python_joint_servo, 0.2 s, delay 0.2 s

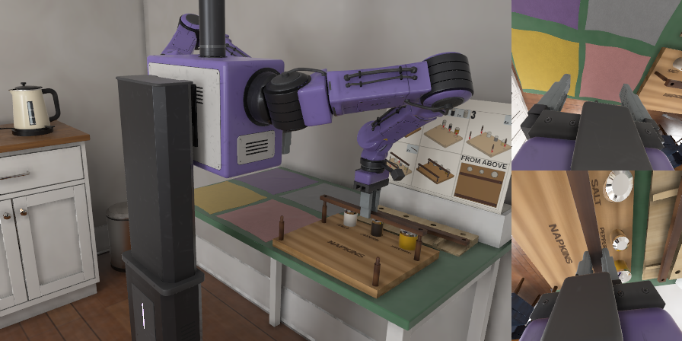R joints 111 53 44 120 -75 -69 -8, 411 -224 107, 0 0 -100, 100 1 0, 21. L joints 132 40 40 122 -52 -69 82, 418 171 212, 0 0 -100, 1 -100 0, 94. Torso joints 828. Base. Camera -561 -871 567, 62 72 -29, 76 -65 1
right.servo_j([1.933, 0.927, 0.767, 2.102, -1.312, -1.205, -0.141])
right.gripper.move(0.021)
left.servo_j([2.307, 0.697, 0.706, 2.129, -0.900, -1.210, 1.434])
left.gripper.move(0.094)
torso.move(0.828)
base.move(0.000, 0.000, 0.000)

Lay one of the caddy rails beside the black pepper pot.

right.servo_j([1.917, 0.918, 0.763, 2.095, -1.331, -1.187, -0.139])
right.gripper.move(0.000)
